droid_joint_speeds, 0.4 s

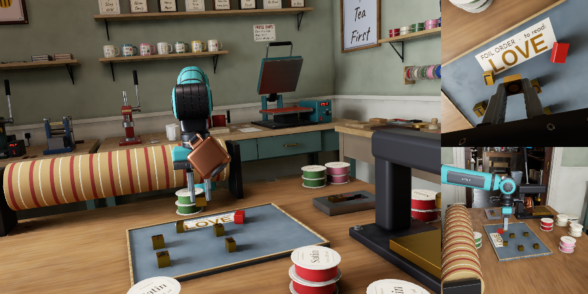R joints -6 7 91 0 82 0, 723 70 92, 0 -1 -100, -11 99 -1, 25. Base. Camera 1525 173 346, -98 -6 -17, -4 100 -8

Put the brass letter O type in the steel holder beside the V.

[-0.37, -0.03, 0.03, 0.01, 0.00, -0.66, 1.00, 0.000, 0.000, 0.000]
